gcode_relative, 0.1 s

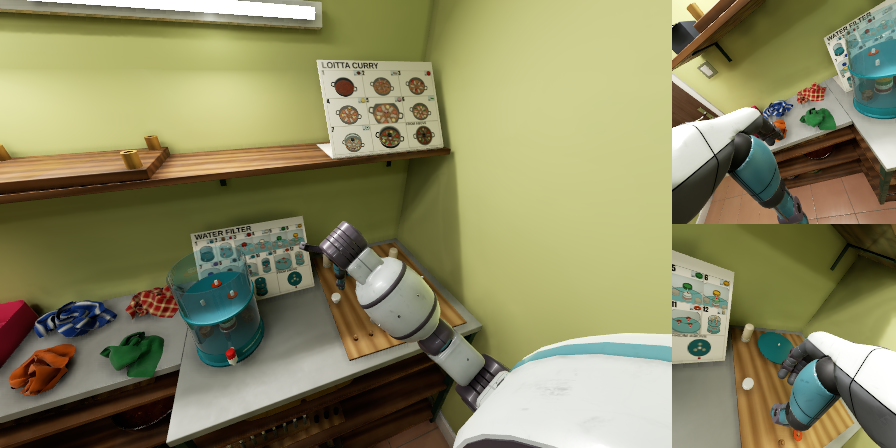R 579 -384 224, 7 1 -100, 58 -81 3, 43, tips 21 27 153, 33 90 154, 9 89 155. L 550 371 286, 0 0 -100, -100 0 0, 119, tips 21 13 152, 30 -130 154, 6 -130 154. Base. Head -33 31. Camera 119 -50 761, 72 -47 -52, -55 -84 0

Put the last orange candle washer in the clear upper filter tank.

T1 G91 G1 X-17.0 Y-18.3 Z-13.7 A0.1 B-0.4 C-2.9 S42.4
